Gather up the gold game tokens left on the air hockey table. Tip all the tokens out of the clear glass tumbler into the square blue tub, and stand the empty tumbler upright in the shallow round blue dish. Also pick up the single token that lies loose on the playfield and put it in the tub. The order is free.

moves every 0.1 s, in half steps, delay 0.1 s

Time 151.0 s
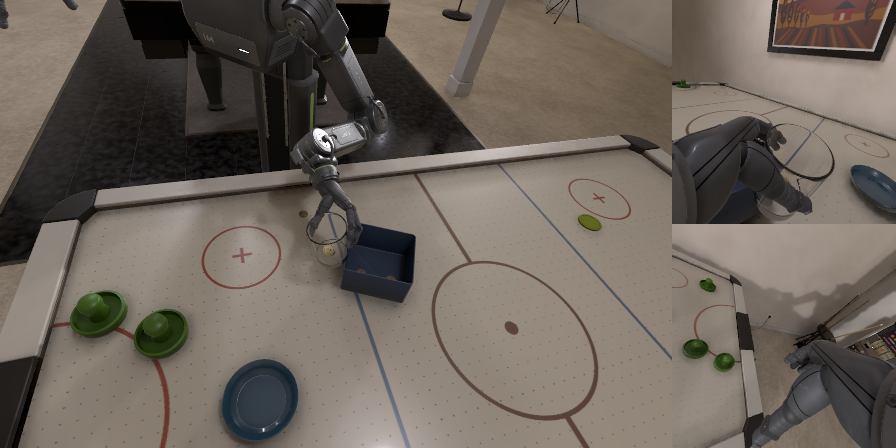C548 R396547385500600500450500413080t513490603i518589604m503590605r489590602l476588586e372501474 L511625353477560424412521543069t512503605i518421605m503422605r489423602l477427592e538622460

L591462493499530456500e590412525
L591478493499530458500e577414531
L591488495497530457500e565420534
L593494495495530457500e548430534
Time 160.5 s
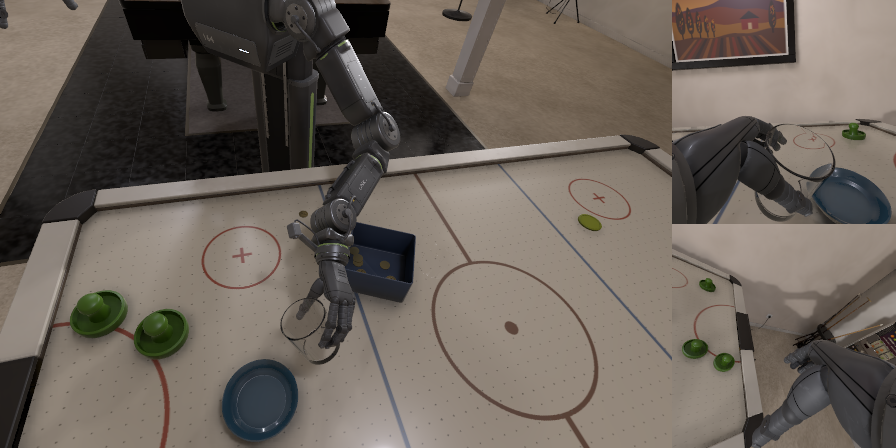C548 R396547385500600500450500413080t513490603i518589604m503590605r489590602l476588586e372501474 L498636306456564437443534575070t512505605i518422605m504422606r490424602l477427592e529616421

L426518425515490548500
L428516429513490544500
L435516436511490540500
L447510452508492531500e428480445
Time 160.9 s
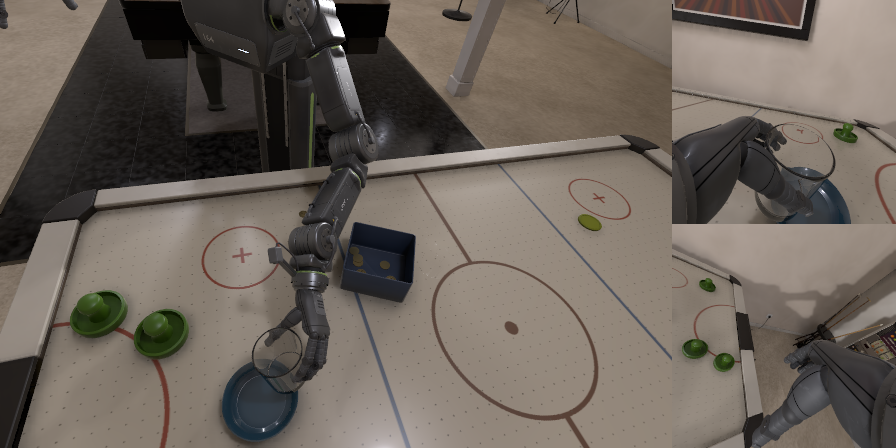C548 R396547385500600500450500413080t513490603i518589604m503590605r489590602l476588586e372501474 L487639294444557439433512573070t512505605i518422605m504422606r490424602l477427592e514615410

L462506467505494523500e449482458
L476502481
hold
hold
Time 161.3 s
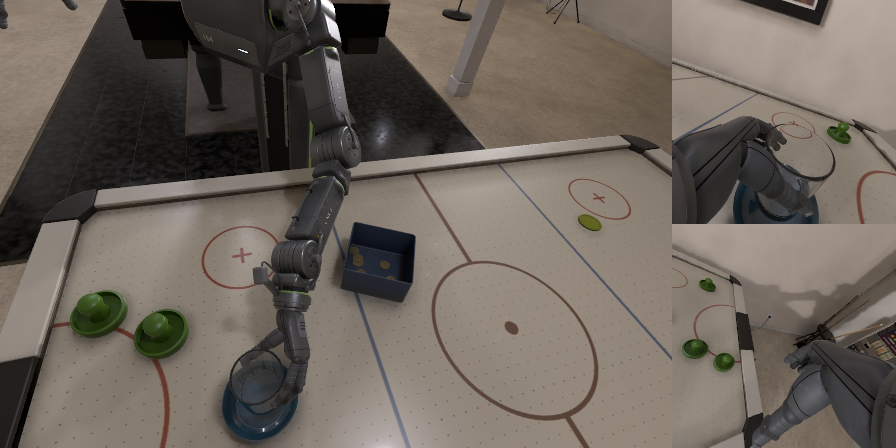C548 R396547385500600500450500413080t513490603i518589604m503590605r489590602l476588586e372501474 L481641288440552439430501571070t512505605i518422605m504422606r490424602l477427592e508613405

Lt503467501m500513499
hold
hold
Lt502466500
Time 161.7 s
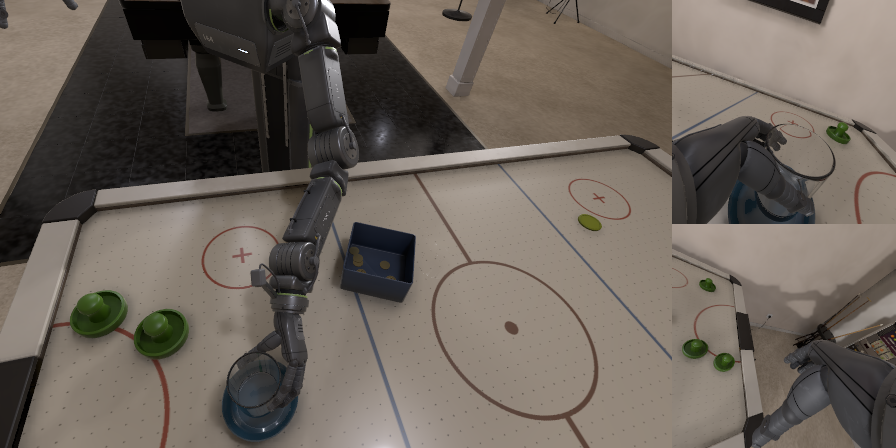C548 R396547385500600500450500413080t513490603i518589604m503590605r489590602l476588586e372501474 L481641288440552439429501571070t513505605i518422605m503422606r490425602l477427592e508613405

hold
L499494506
hold
hold
hold
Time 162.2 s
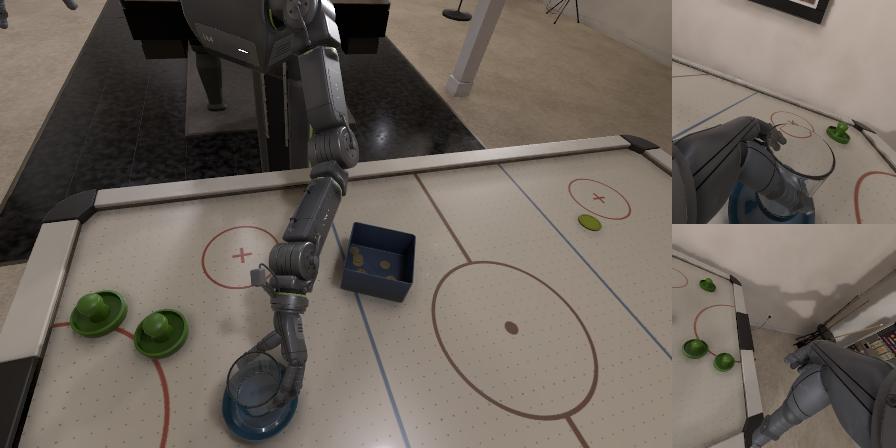C548 R396547385500600500450500413080t513490603i518589604m503590605r489590602l476588586e372501474 L481641288440552439429501571069t513504605i518421605m503422606r490425602l477427592e508613405

L500494504500500502500
hold
hold
L502514502502500500500
L502534502504500498500t500466500r500504501
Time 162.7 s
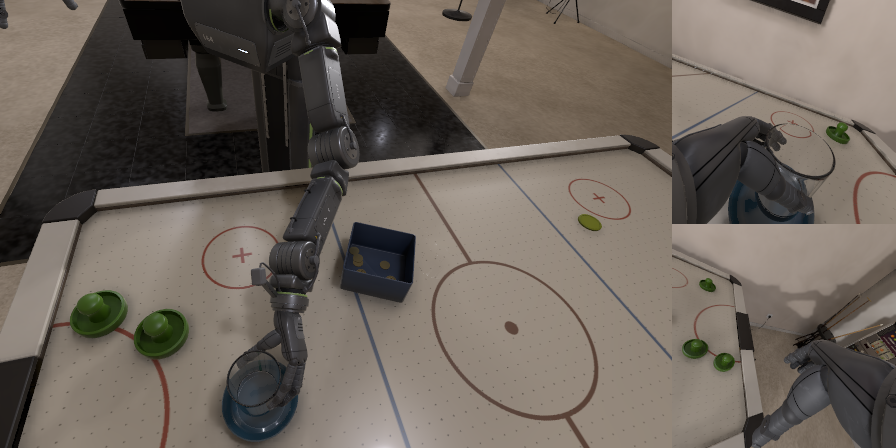C548 R396547385500600500450500413080t513490603i518589604m503590605r489590602l476588586e372501474 L481640288439551439429500571069t513504605i518421605m503422606r490425602l477427592e508613405

L502548502506500499500
L502552504
L500540504504500498500t501467500r500503500
L500526504
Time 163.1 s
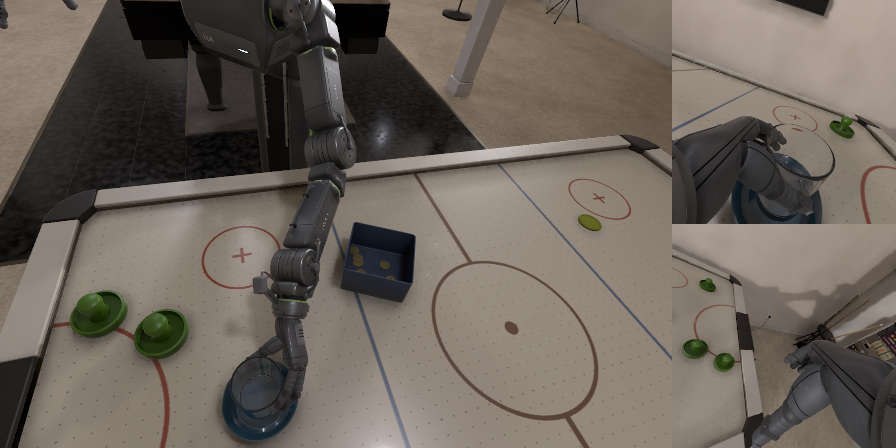C548 R396547385500600500450500413080t513490603i518589604m503590605r489590602l476588586e372501474 L481648288439553441429499571069t513504605i518421605m503422606r489424603l477427592e505613404

hold
hold
hold
hold
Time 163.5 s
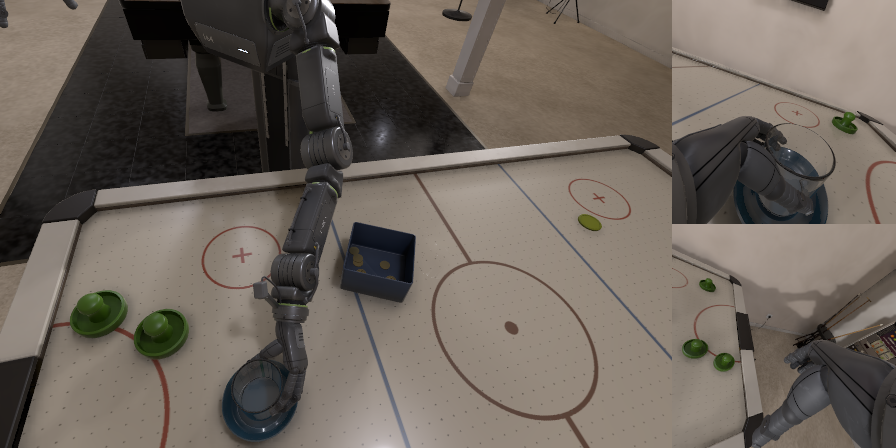C548 R396547386500600500450500413080t513490603i518589604m503590605r489590602l476588586e372501474 L481650288440554441429499571070t513504605i518422605m504422606r489424603l477427592e504613403

L502502504t500474502i499516500m500510499r500502500
L502500504t500491502i499505501m500503500r500501500
Lt500501500i500499500m500499500r500499500l500499500
L502498504i500499500m500499500r500498500
L503498506t499500500i500499500m500498500r500498500
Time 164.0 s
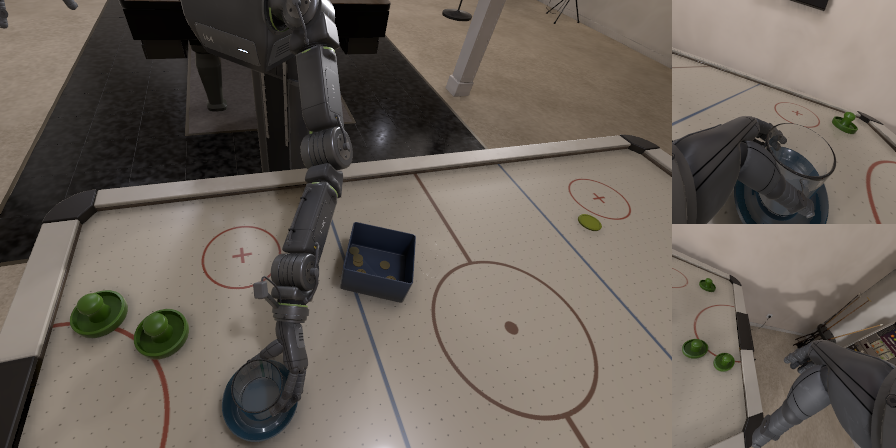C548 R396547385500600500450500413080t513490603i518589604m503590605r489590602l476588586e372501474 L481650288440554441429499571074t513507604i519420605m504421606r489424603l477426592e504613404

L503496506t499500500i500498500m500498500r500497500l500497499
L505492509t500504499i500494500m500493500r500493500l500493498
L507488511t500511494i499488496m499487497r500486498l500487494
L514480516t500512493i499488495m499487496r500484496l500486493
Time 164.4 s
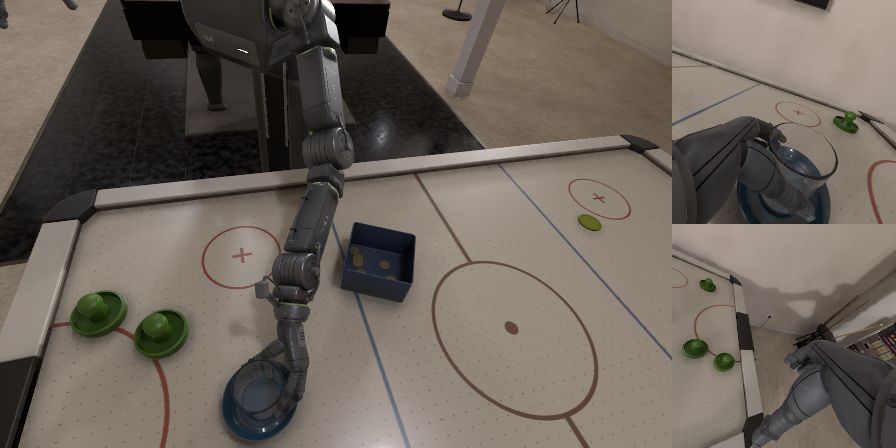C548 R396547385500600500450500413080t513490603i518589604m503590605r489590602l476588586e372501474 L482650289440554441429499571081t513510604i519414605m504416606r489418603l477421590e506613405

L520470522t500507496i499493496
L527454529t500501500i500495497l500493496
L530436534t500498501
L534416536t500498501i500496497l500497498
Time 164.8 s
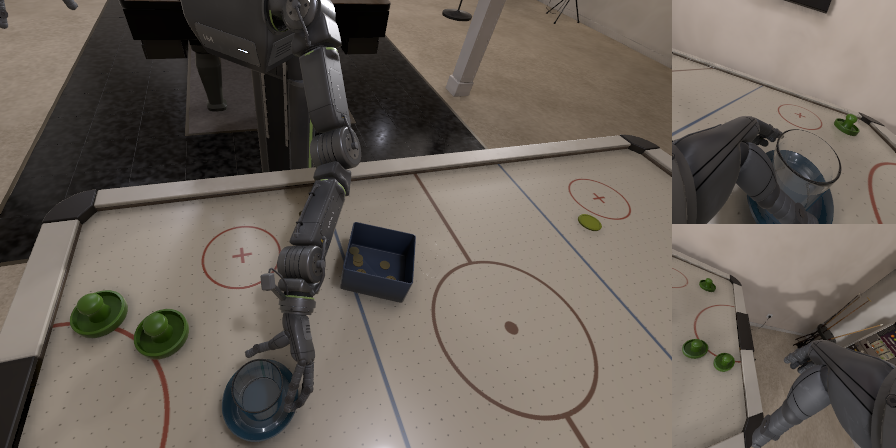C548 R396547385500600500450500413080t513490603i518589604m503590605r489590602l476588586e372501474 L485645292440554441429499571081t513518599i517408603m503405602r489404599l477409584e513615408

L534402536e576480523
L530400536e572474519
L525408531e563472513
L519428524
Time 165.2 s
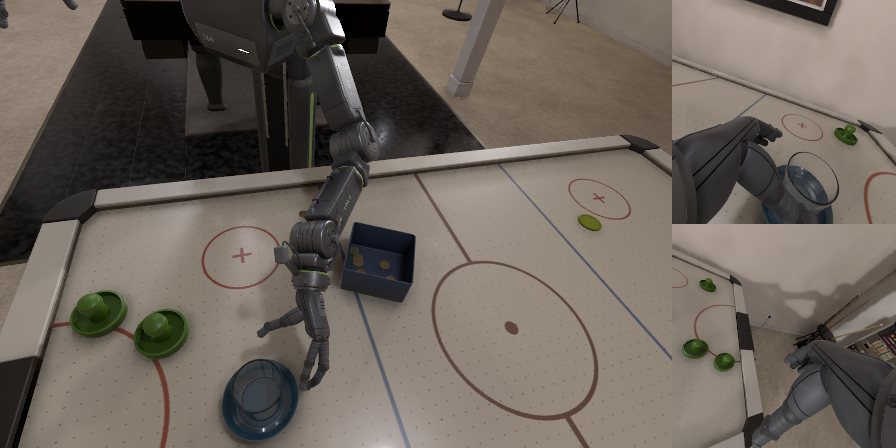C548 R396547385500600500450500413080t513490603i518589604m503590605r489590602l476588586e372501474 L490632297440554441429499571081t513516600i517407603m503405602r489404599l477407582e524612412

L512446518
L507466511
hold
hold
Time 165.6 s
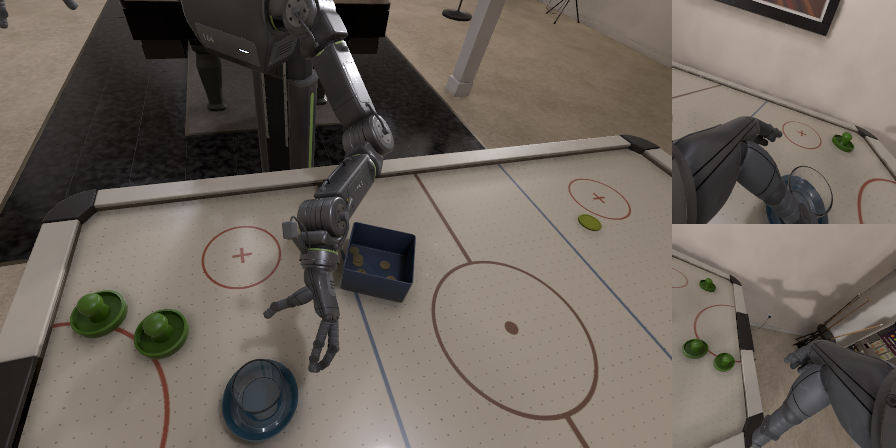C548 R396547385500600500450500413080t513490603i518589604m503590605r489590602l476588586e372501474 L492624300440554441429498571081t513516600i517407603m503405602r489404599l477407582e528610413

L500496504
hold
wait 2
R500490504e500492496 L500488502e498490498
R500474504e500478496 L500474502e498474498
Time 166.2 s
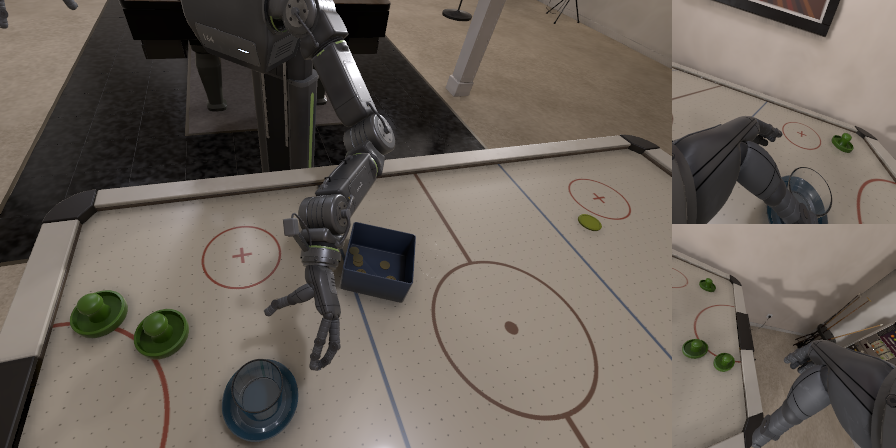C548 R396547385500600500450500413080t513490603i518589604m503590605r489590602l476588586e372501474 L493623300440554441429498571081t513516600i517407603m503405602r489404599l477407582e528609413

R500454504e500460496 L500454502e500456498
R500438504e500448496 L500436504e500444498
R498428504e502442496 L500426504e500438496
R498432504e502442496 L500430504e500438498
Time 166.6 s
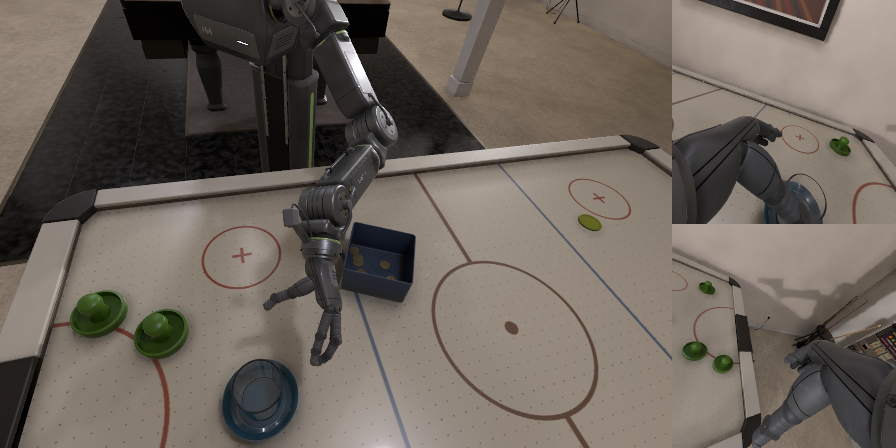C548 R396539385500600500450500413080t513490603i518589604m503590605r489590602l476588586e372494474 L493615300440554441429499571081t513516600i517407602m503405602r489404599l477407582e529602413

R498438504e502444496 L500436502e498440498
R500442502e500444496 L500440502e498442498
R500442502e500444496 L500440502e498442498
R500448504e500444496 L500446504e496444500
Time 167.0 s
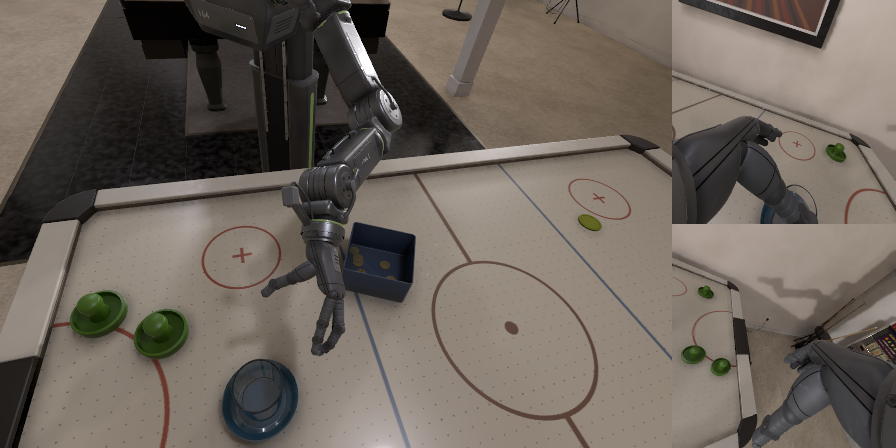C548 R396530385500600500450500413080t513490603i518589604m503590605r489590602l476588586e372485474 L493605300440554441429498571081t513516600i517407602m503405602r489404599l477407582e529593413

R500462504e498452496 L500460504e496454502
hold
hold
L498496502
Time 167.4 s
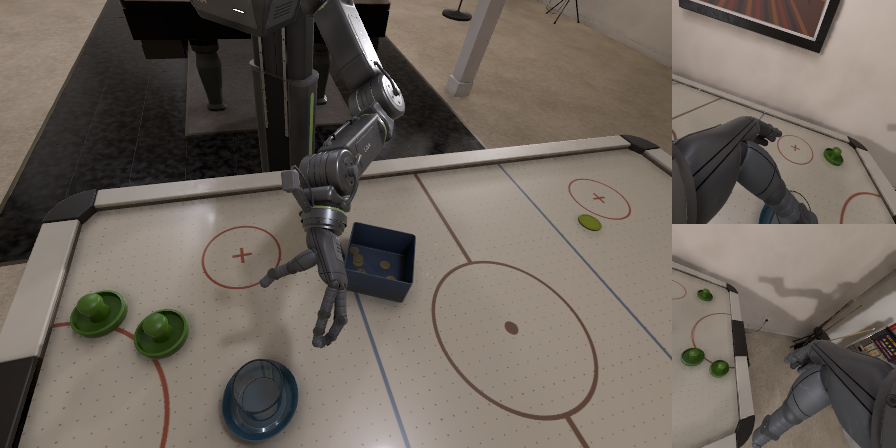C548 R396525385500600500450500413080t513490603i518589604m503590605r489590602l476588586e372478474 L493601300440554441429498571081t513516600i517406602m503405602r489404599l477407582e528587413

hold
R500496504
hold
hold
Li500498498m500501500l500499499
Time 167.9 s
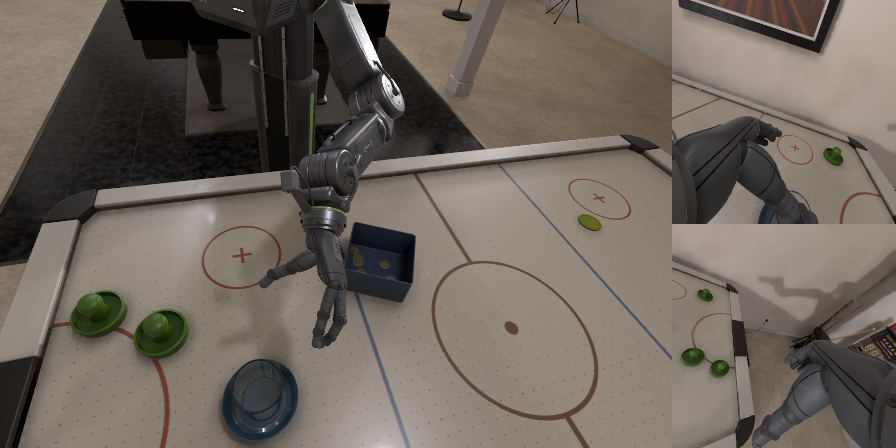C548 R396525385500600500450500413080t513490603i518589604m503590605r489590602l476588586e372478474 L493601300440554441429498571081t513516600i517406602m503405602r489404599l477407582e528587413

Lt500499501i499500500m500514501r500507502l500501500
Lt500497502i497502501m500540493r500534500l501518507
Lt500495503i496504501m501551474r501557479l503546501
Lt500495502m502541462r502551461l505557477
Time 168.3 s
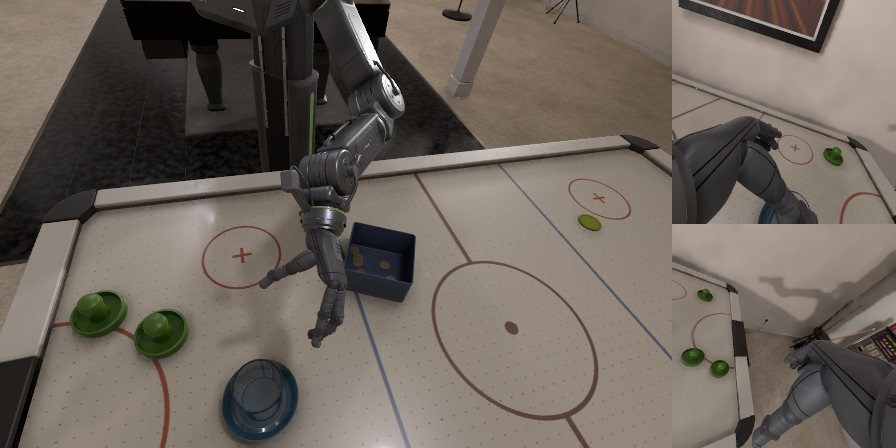C548 R396525385500600500450500413080t513490603i518589604m503590605r489590602l476588586e372478474 L493601300440554441429498571076t513514602i515409603m503443594r491439598l478428590e528587413

Lt500496502m502520469r501528459l504539463
Lr501507478l502515467
Lm500502495r500501491l501501487
Lm500501498r500500496l500500495
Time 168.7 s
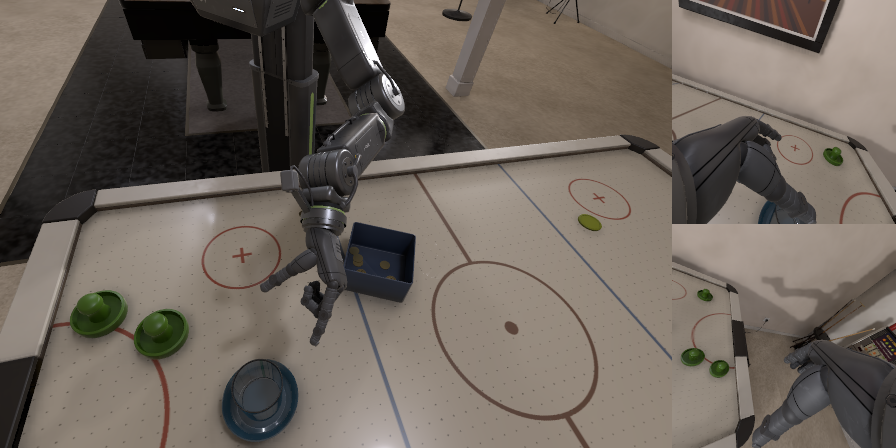C548 R396525385500600500450500413080t513490603i518589604m503590605r489590602l476588586e372478474 L493601300440554441429498571061t513511603i513411603m505463564r491466559l482468553e528587413

Ll500499498
L499498508500502498500t500496501i499509500l500500498
L500504518500504496500t500492501i499516492
L500512534503506490500t500489496i500517488
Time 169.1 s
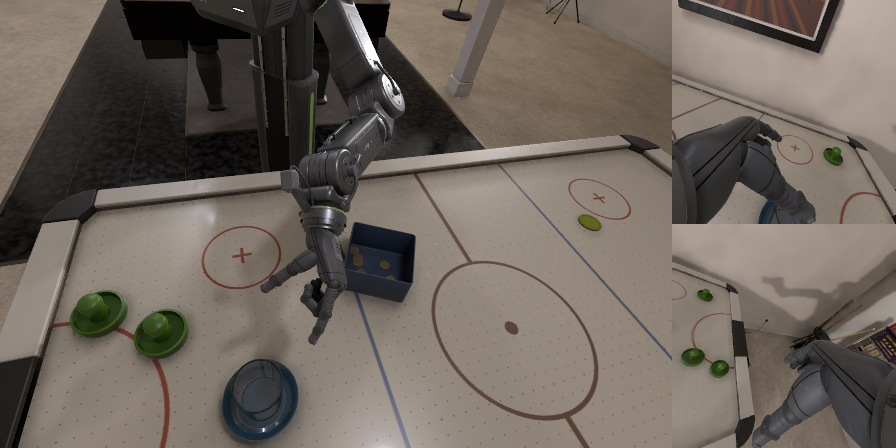C548 R396525385500600500450500413080t513490603i518589604m503590605r489590602l476588586e372478474 L492601300440555442430499571052t513507604i512421603m505463563r491466556l482467551e529587413

L499522558506512485500t500487490i501512488
L498534584509516479500t500488487i501509494
L497544608511522471500t500490490i500504499
L497552625512526467500t500495497i500501500e575476567
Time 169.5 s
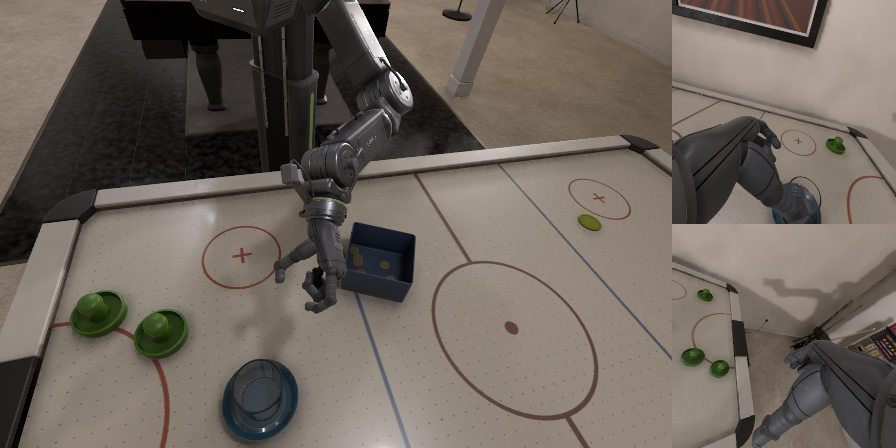C548 R396525385500600500450500413080t513490603i518589604m503590605r489590602l476588586e372478474 L493606311442562448435503576029t513491593i513435592m505463563r491466556l482467550e536587420

L494556634514528465500t500494499i501507498m500500498r500500499l501500499e575468567
L494558638516530464500t500499499i500501500m500500499r501500500
L494558638516530464500t500499498
L494558638517530462500t501499499i500498501m500500501
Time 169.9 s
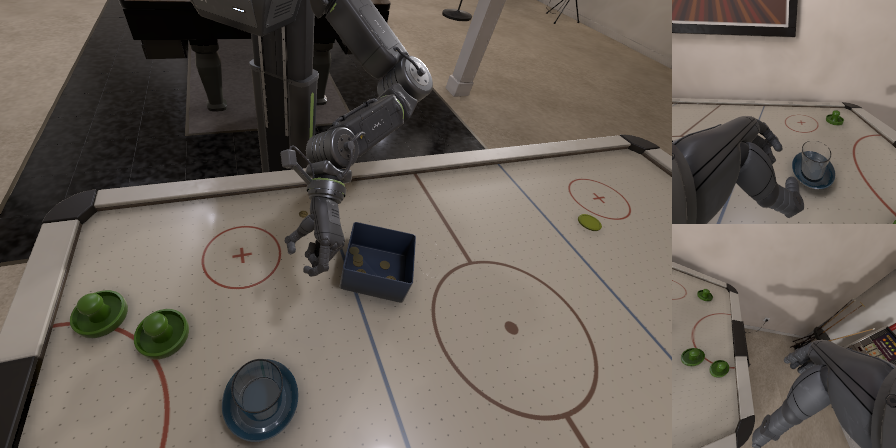C548 R396525385500600500450500413080t513490603i518589604m503590605r489590602l476588586e372478474 L493615332448576461448508585024t513487591i513437591m505463562r492467555l483467550e547582431

L494560640516530464500i500499500e548464556
L494558640516528464500t500499500r499500500l500500501e542466553
L494560640516528464500e536468551
L494560640517530462500e529472546
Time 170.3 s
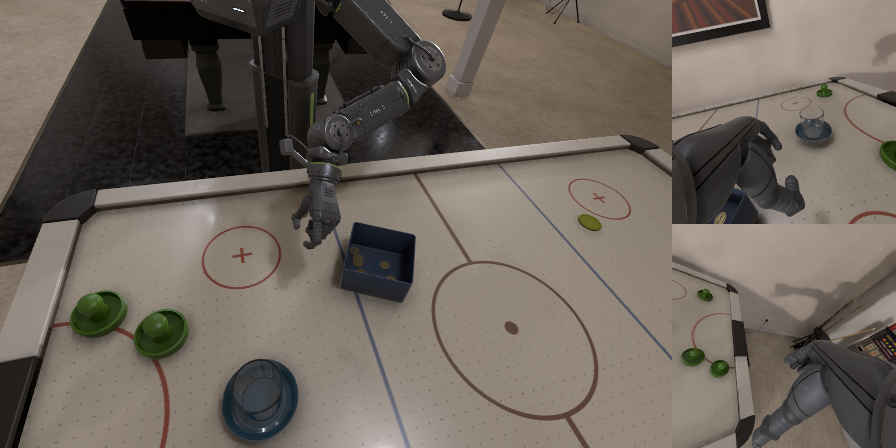C548 R396525385500600500450500413080t513490603i518589604m503590605r489590602l476588586e372479474 L492625353460588475463510592024t513486591i514436591m505463562r492467556l482467550e554578440

L494560640517530462500e523476543
L494560640517530462500e520480539
L494560640516528464500e516484536
L494562638516528464500e510490531
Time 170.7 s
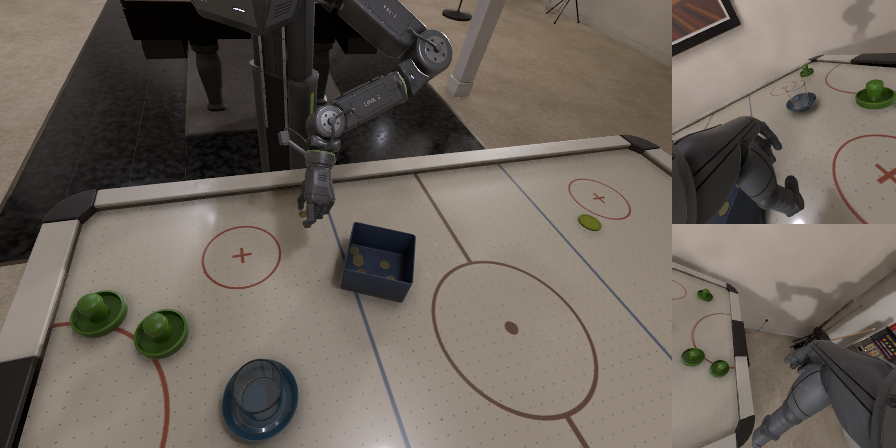C548 R396525385500600500450500413080t513490603i518589604m503590605r489590602l476588586e372479474 L492635375476596487480508598024t513486591i513436591m505463562r491467556l482467550e557575447

L494564636514528463500e506498531
L495568628514526465500
L495574612511524471500
L496580588511518477500
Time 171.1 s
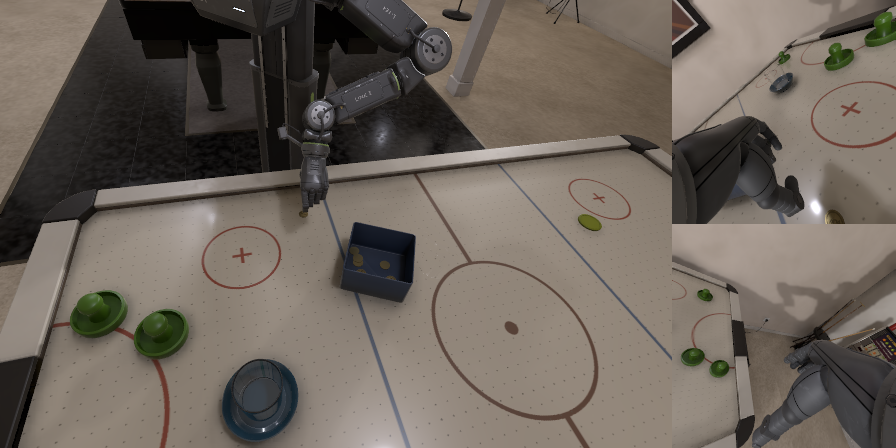C548 R396525385500600500450500413080t513490603i518589604m503590605r489590602l476588586e372478474 L492646395493600496495504600024t513486591i513436591m505463562r491467556l482467550e557576452

L495580560508512485500
L496570536505508491500
L498552518
L499532508
